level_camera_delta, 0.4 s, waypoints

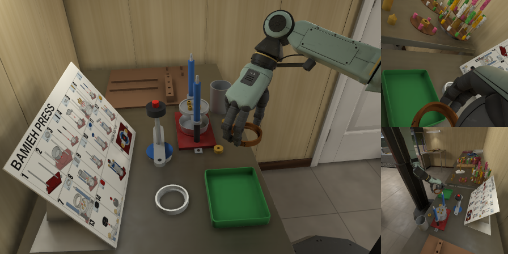R 142 483 620, 0 100 1, -70 1 -71, 79, tips 19 7 149, 31 106 150, 8 106 150, -13 52 67. Camera 1408, 0 61 79, 100 1 0

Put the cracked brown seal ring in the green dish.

R474570392499468500485t501516500i499491500m500493500r500500500
